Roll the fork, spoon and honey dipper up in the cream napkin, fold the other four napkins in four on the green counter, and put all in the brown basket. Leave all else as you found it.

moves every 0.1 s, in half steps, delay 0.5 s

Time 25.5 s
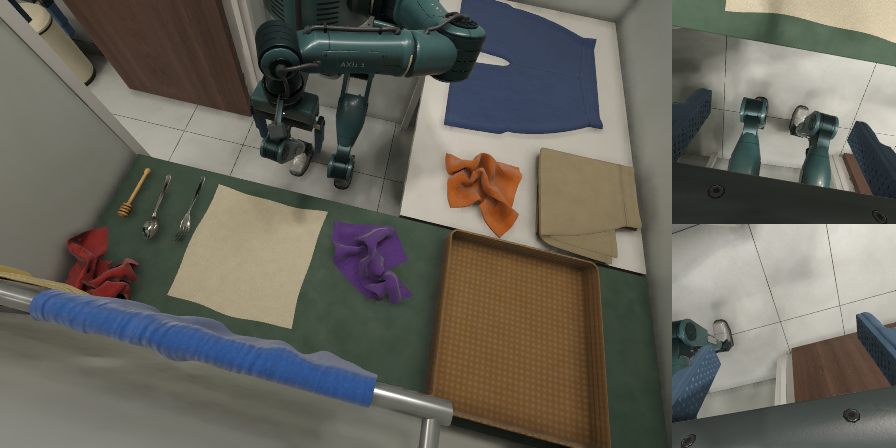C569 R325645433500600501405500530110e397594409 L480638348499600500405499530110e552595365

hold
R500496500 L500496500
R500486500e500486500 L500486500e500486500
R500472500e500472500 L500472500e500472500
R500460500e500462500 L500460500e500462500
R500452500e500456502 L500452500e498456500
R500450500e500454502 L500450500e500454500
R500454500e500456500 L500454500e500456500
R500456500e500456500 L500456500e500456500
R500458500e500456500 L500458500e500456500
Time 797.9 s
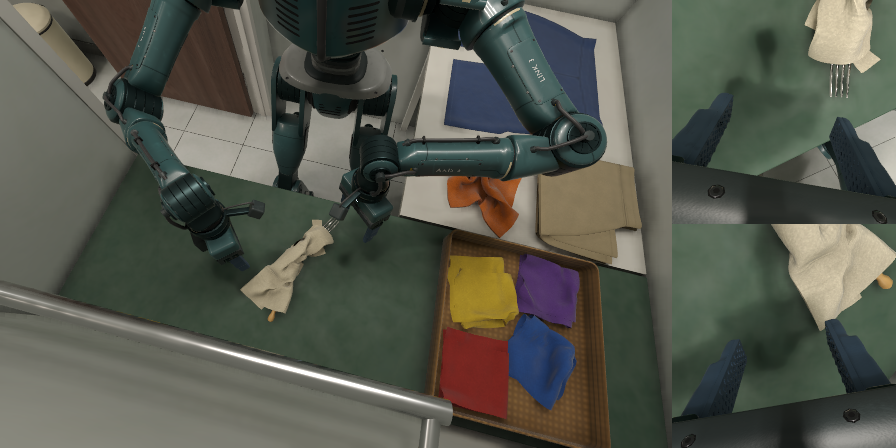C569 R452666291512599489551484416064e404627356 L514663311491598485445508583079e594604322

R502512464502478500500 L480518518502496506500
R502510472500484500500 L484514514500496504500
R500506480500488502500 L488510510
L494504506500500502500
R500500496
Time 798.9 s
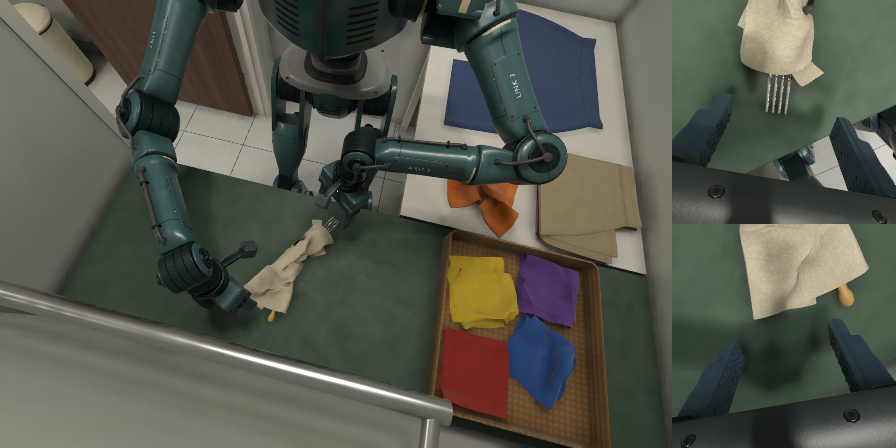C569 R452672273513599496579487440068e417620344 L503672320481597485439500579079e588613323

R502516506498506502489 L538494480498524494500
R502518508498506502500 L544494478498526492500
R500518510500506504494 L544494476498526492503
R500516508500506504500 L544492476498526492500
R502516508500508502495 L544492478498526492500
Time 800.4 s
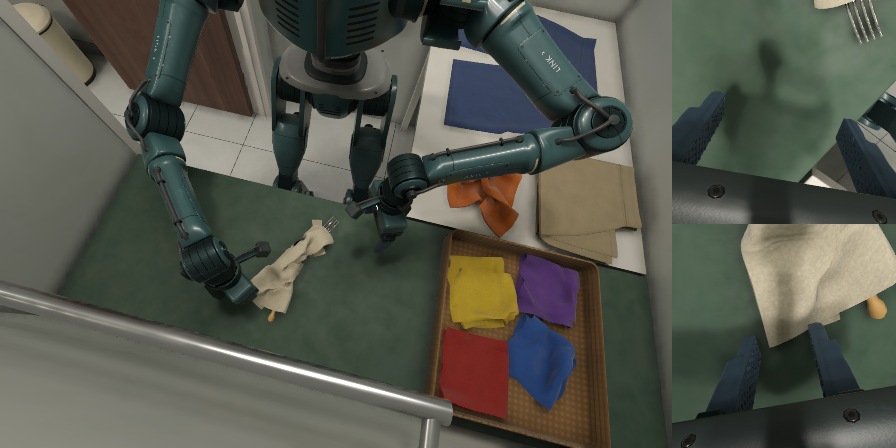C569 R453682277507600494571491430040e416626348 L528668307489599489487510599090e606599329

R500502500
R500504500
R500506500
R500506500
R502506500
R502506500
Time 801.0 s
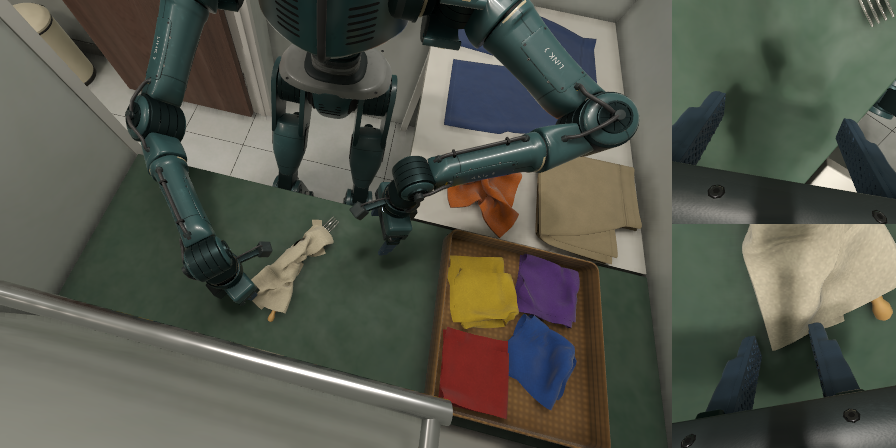C569 R453683277506600494570491429040e416626348 L529668306490599488490511599090e607598330

R500508500
R498508500
R500506500
R500506498
R500506498
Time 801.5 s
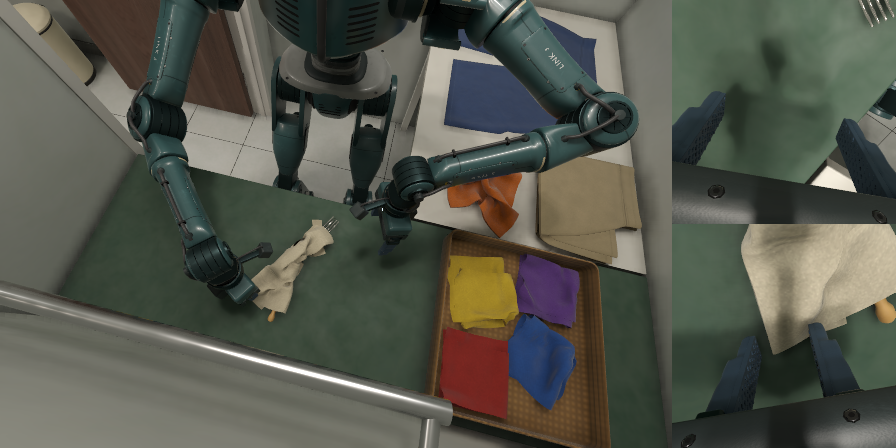C569 R453685278506600494570491429040e417626348 L529668306490599488490511599090e607598330

R500508500
R500508502
R500506500
R500506500
R500506500
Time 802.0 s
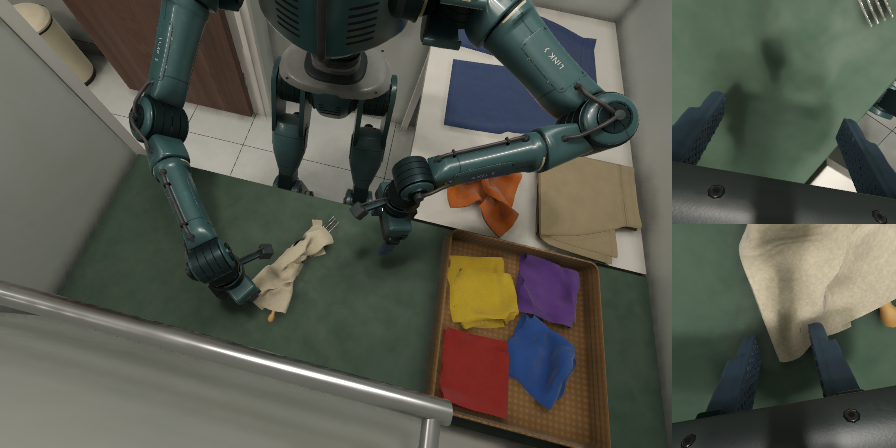C569 R453687277507600494570491429040e417627348 L529668306490599488490511599090e607598330

R500500500
hold
hold
hold
hold
hold
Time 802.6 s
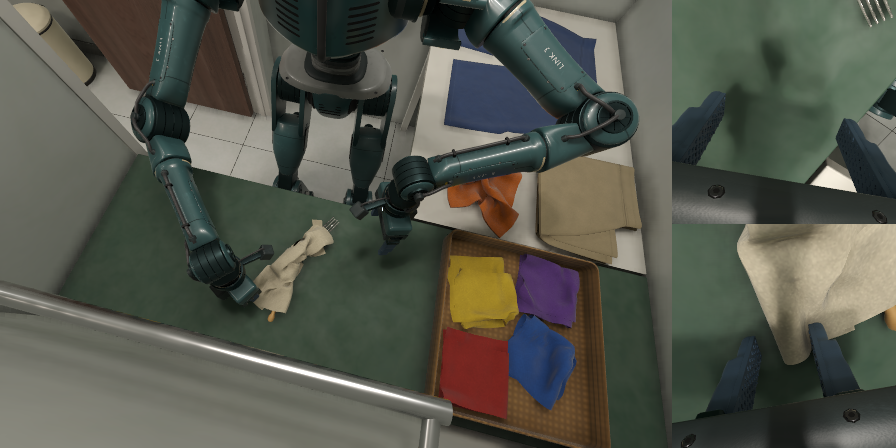C569 R453688277506600494570491430040e418627348 L529668306490599488490511599090e607598330

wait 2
R500502500
R500504500
R500504500500500500494
hold
R502504498500500500492
R504504496
R504504496498500500495
R506502496
R506502496498500498496
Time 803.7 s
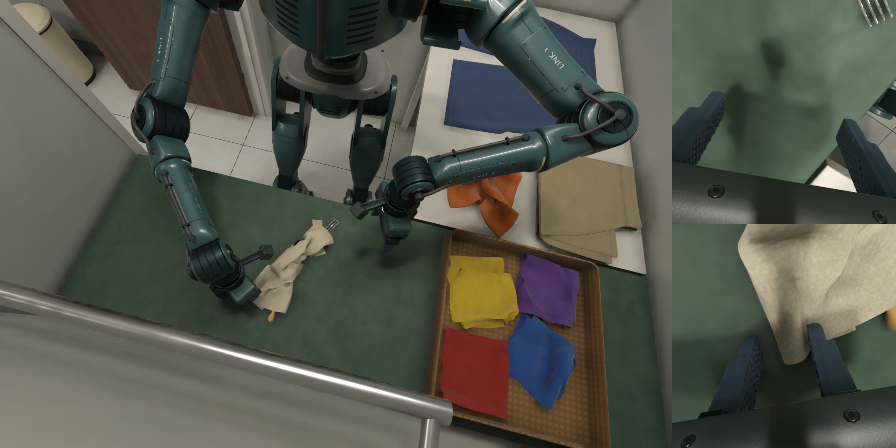C569 R453688278506600494570491429034e418627348 L529668306490599488490511599090e607598330

R504502496
R504502496500500498495
R504502496500500500500
R504502496500500500493
R504502496
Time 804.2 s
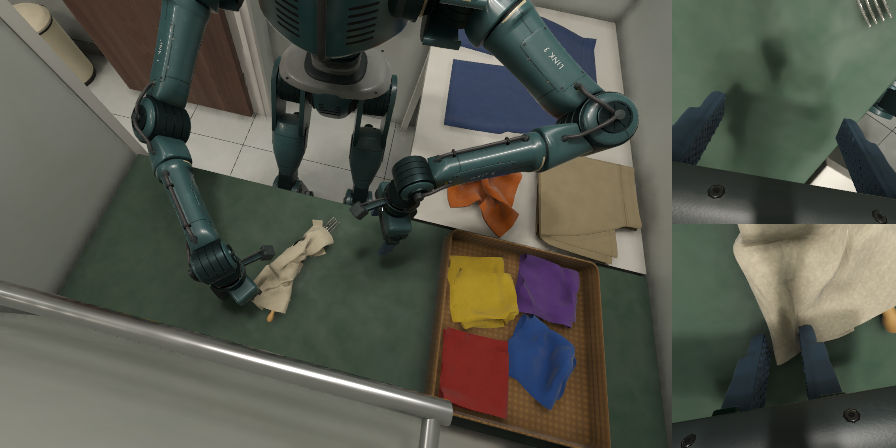C569 R453688277506600494570491429022e418627348 L529668306490599488490511599090e607598330

R502502496498500500493
R504502496498500500493
R504502496500500500493
R506504494
hold
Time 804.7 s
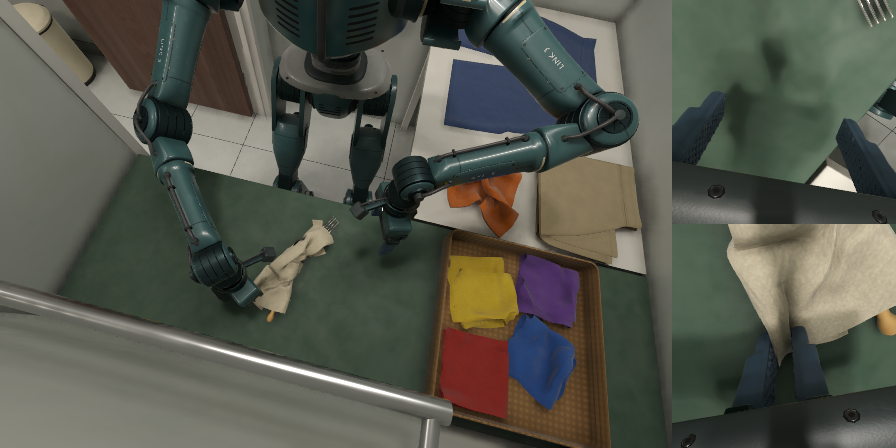C569 R454688276506600494570491429014e419627347 L529668306490599488490511599090e607598330

R502502498
hold
hold
R500496500
R500490502
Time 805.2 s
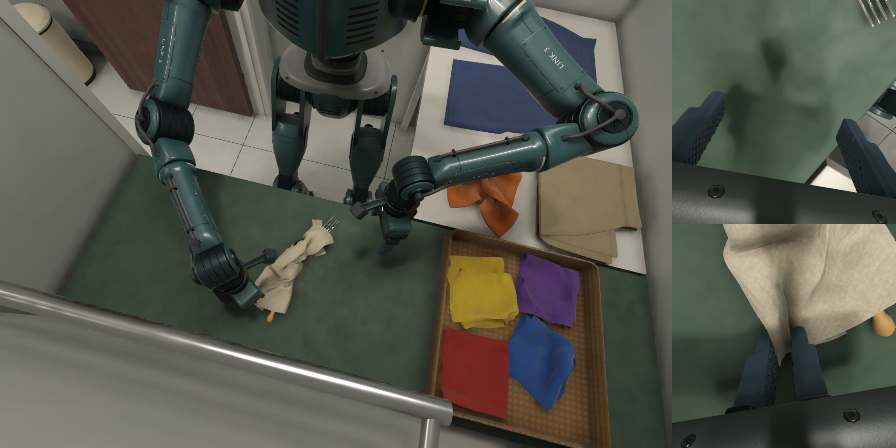C569 R455688276506600494570492429013e420626346 L529668306490599488490511599090e607598330

R498480502502500502500
R496474502
R496472504504500502500
R498472504502500502495
R498472504502500504500
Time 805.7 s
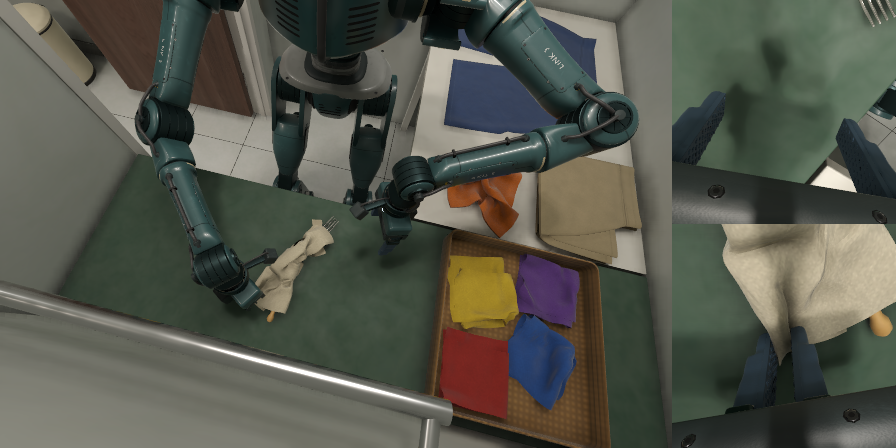C569 R455687276506600494570491429013e420626346 L529668306490599488490510599090e607598330

R498472504500500504500
R498472504498500504500
R498474506496500506500
R498474506496500506500
R496474506496500506500
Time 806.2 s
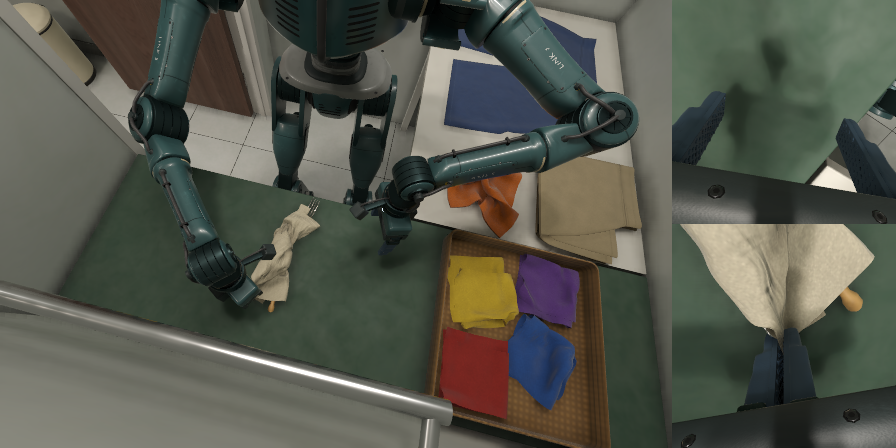C569 R454680277504600496571494429002e418624346 L529668306490599488490511599090e607598330

R498476506498500506500
R500478506498500506500
R500484504
R498490504498500502500
hold
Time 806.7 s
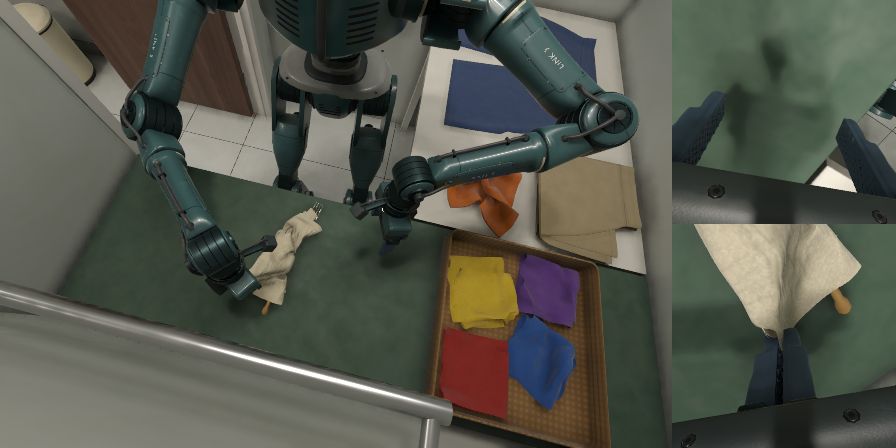C569 R454673278499600492571495430002e415623346 L529668306490599488490510599090e607598330

hold
hold
hold
R500500488
R500498474
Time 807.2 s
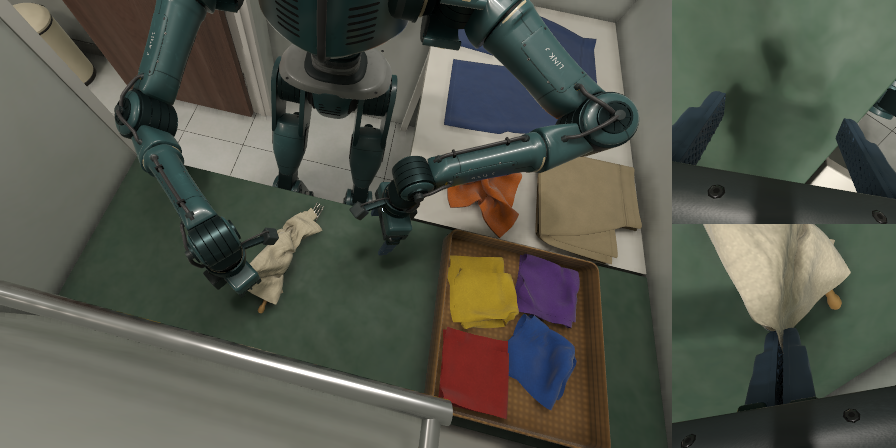C569 R453669279496599490571496430002e414622346 L529668306490599488490511599090e607598330

R502498462496500500500
R504496458
R510496466494502500500
R518494476494504498500
R526488486496506496500
R530480492496508494500
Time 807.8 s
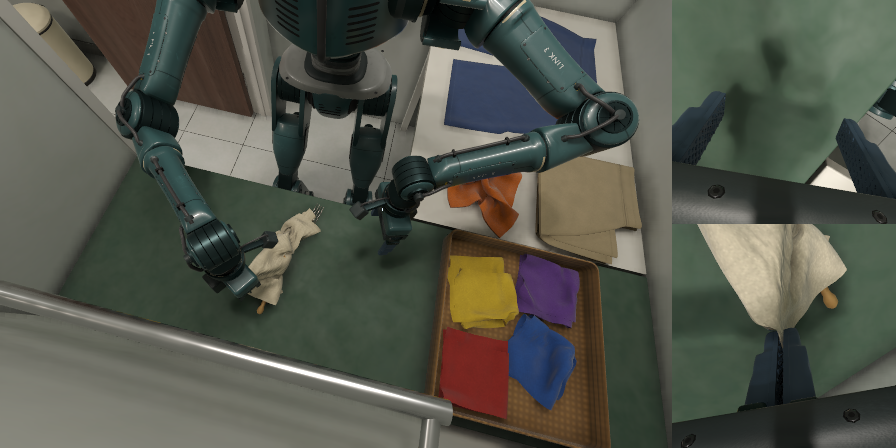C569 R453669275496599490571496430002e417620343 L529668306490599488490511599090e607598330

R534476498496510494500
R536472500496512494500
R534470502496512492500
R532470504498512492500
R530472510500514492500
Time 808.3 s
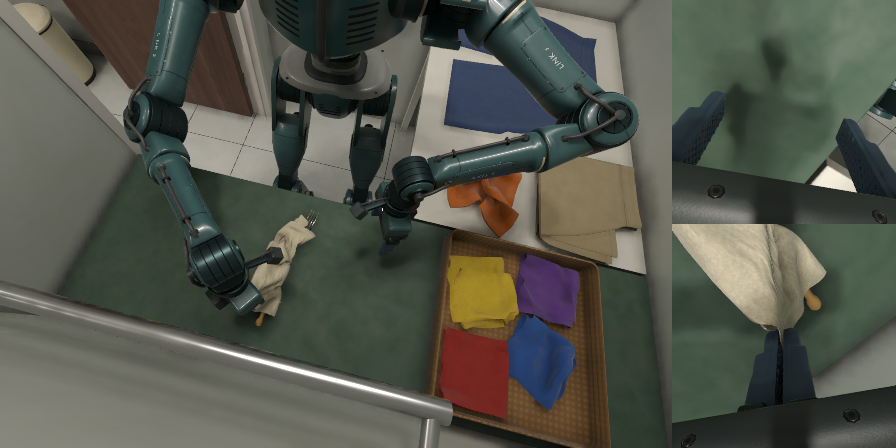C569 R458667268497599486568491427002e422618340 L529668306490599488490511599090e607598330

R530472512500516490500
R526474516502516490500
R526474520502516490500
R526474520502516490500
R524474522502516490500
